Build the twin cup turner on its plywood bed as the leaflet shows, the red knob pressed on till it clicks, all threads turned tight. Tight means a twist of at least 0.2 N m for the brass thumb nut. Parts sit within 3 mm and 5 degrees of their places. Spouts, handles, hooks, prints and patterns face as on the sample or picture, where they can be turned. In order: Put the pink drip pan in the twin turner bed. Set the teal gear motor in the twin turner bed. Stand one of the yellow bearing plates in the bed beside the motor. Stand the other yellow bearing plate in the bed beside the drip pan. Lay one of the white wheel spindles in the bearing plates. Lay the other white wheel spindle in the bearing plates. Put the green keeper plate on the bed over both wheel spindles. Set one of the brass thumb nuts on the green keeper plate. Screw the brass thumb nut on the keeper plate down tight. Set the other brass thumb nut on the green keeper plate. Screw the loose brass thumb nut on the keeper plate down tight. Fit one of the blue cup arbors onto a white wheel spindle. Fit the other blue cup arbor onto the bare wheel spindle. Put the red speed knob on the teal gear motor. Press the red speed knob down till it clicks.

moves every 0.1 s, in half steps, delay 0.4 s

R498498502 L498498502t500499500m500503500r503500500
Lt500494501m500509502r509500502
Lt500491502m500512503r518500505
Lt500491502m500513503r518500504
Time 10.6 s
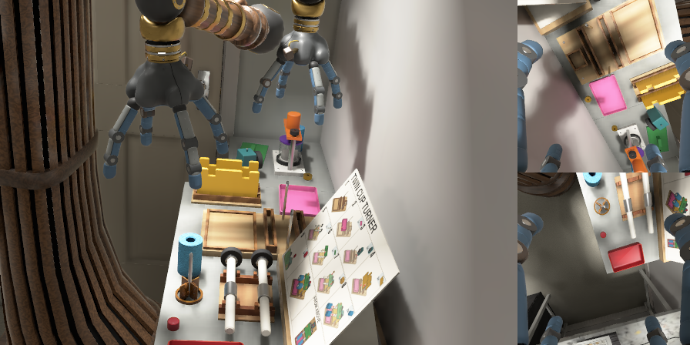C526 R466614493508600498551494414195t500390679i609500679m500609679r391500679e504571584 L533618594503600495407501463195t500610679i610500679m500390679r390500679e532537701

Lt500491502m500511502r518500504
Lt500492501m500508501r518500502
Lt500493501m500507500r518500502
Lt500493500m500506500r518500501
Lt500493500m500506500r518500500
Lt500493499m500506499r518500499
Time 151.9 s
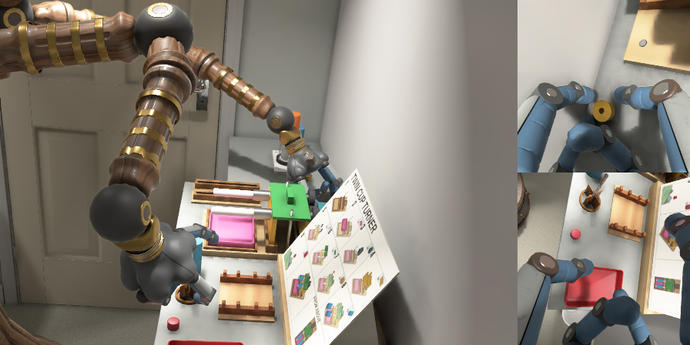C526 R478663462528582550587500451045t500468679i609500679m500532679r526500613e457564522 L568702624556574464445501416042t500530679i529500679m500469680r526500614e438609685

Lt500499500i506497503m500512496
Lt500497499i508497504m500512495
Lt500493497i508496504m500513494
Lt500490495i509495504
Lt500486493i509495502m499512494
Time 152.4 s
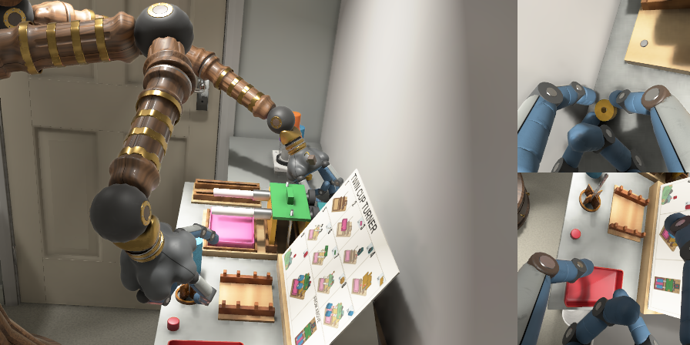C526 R478663462528582550587500451045t500468679i609500679m500532679r526500613e458564522 L568702624556574464446500416025t500524680i528501678m500480678r526500614e438609685

Lt500484491i508495501
hold
hold
L500474498500498500500
L501450496500496500500
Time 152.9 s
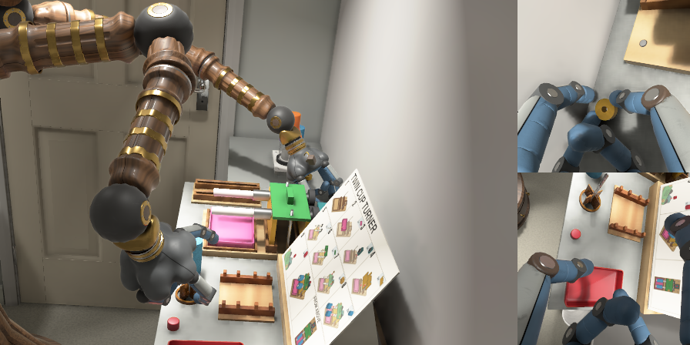C526 R478663462528582550587500451045t500468679i609500679m500532679r526500613e458564522 L568702624556574464445500416022t500522679i530500680m500480679r526500614e438609685

L497430491500488500500
L494422487500480500500
L493426483500476500500e515426492
L491434480500474502500e512446490
L489440478502474502500t500503502i497503499
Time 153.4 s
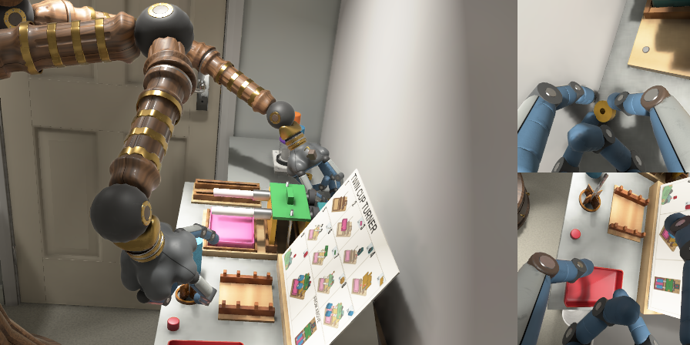C526 R478663462528582550587500451045t500468679i609500679m500532679r526500613e457564522 L568696624557574465447501415022t500520677i530499679m500478680r526500614e438605686

L488434474502472502500t500504504i493506498
L482428469502466500500t500504504
L478432460502464500500t500497500i498501499
L473442451502462500500t500489495i501498500
L470452443502462500500t500483491
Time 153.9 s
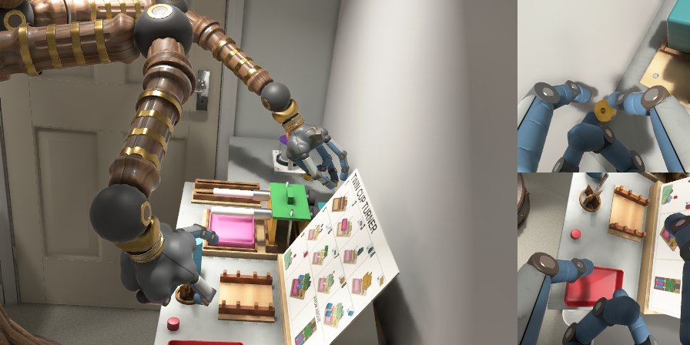C526 R478663462528582550587500451045t500468679i609500679m500532679r526500613e457564522 L566677619564575481471501404024t500526681i531500679m500483678r526500614e440584686

L467462436502462500500
L462470430502464498500
L459478425502464498500t500494497
L457484421502462500500t500493496
L456490416502462502500t500491495
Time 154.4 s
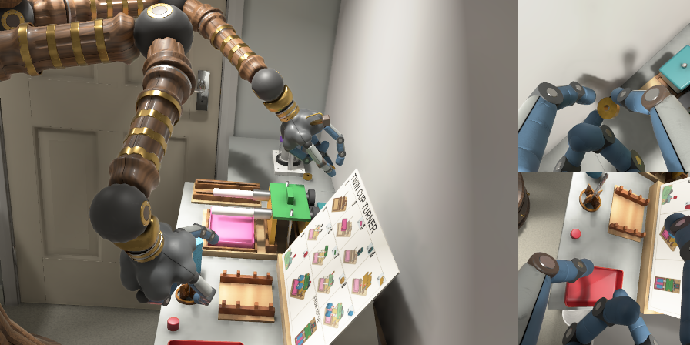C526 R478663462528582550587500451045t500468679i609500679m500532679r526500613e457564522 L560663608566575503503502400023t500526681i529500678m499483678r526500614e444577679

L453496412504462503500t500488493i501500500
L453498412504462501500t500486492
L454500414502464500500t500485491
L456502418502466500500
L457506423502468500500
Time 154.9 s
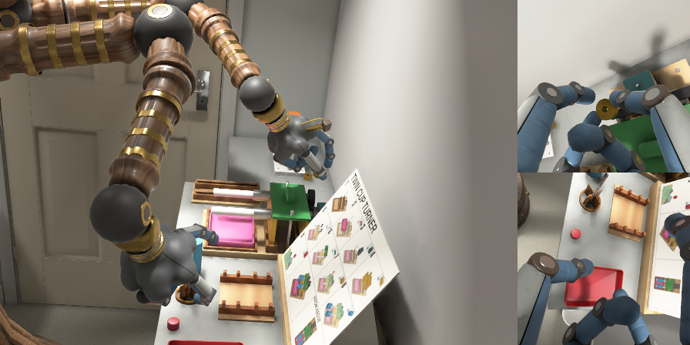C526 R478663462528582550587500451045t500468679i609500679m500532679r526500613e457564522 L548659585560575529540503408023t500524679i529500679m499481679r526500614e455576652

L460512429502470500500
L469520449502478500500
L481528467502486500500
L490520486500492498500
L494506497
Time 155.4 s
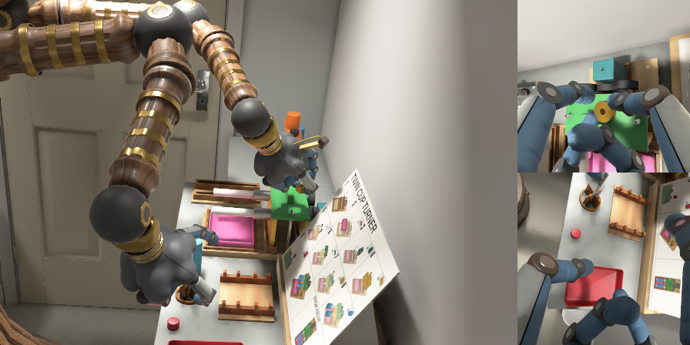C526 R478663462528582550587500451045t500468679i609500679m500532679r526500613e457564522 L536661564547575547567504426022t500520676i530500679m500478680r526500614e459582622

hold
hold
hold
hold
hold
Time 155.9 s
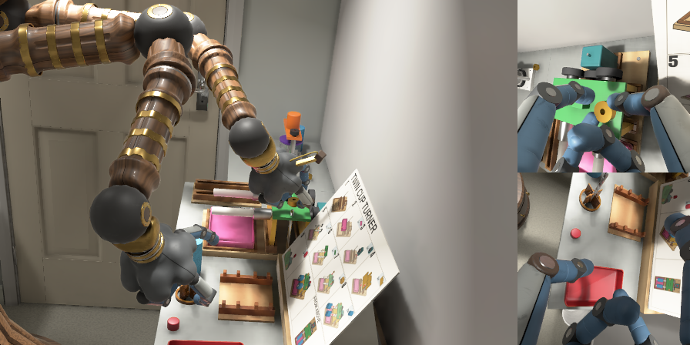C526 R478663462528582550587500451045t500468679i609500679m500532679r526500613e457564523 L534665559544574551572504431022t500520676i530500679m500478680r526500614e459585614

L497498506
hold
L497498504
hold
hold
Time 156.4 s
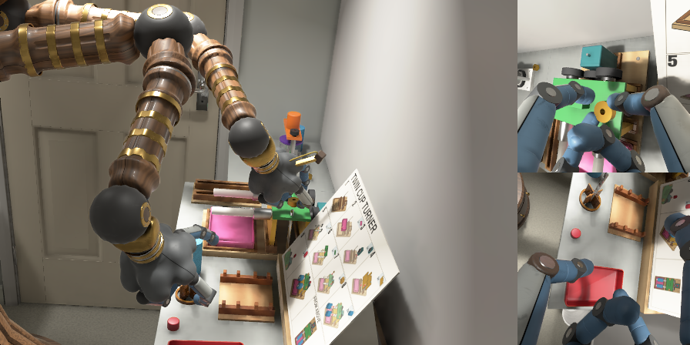C526 R478663462528582550587500451045t500468679i609500679m500532679r526500613e457564522 L534665559544574551572504431022t500520676i530500679m500478680r526500614e459585614

L498500502502502502500
L497502504503506505500
L495504503503510505500
L495504505503512507500
L497506506503510507500
L497508504
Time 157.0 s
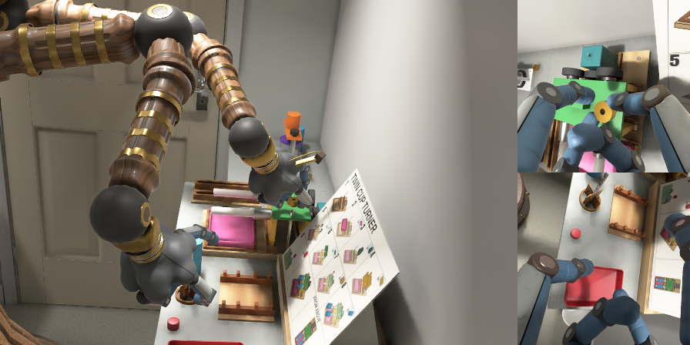C526 R478663462528582550587500451045t500468679i609500679m500532679r526500613e457564522 L534666559544574551571506430022t500520676i530500679m500478680r526500614e459585614

L498510502
L498508502
L498508502
L498508502
L497508504
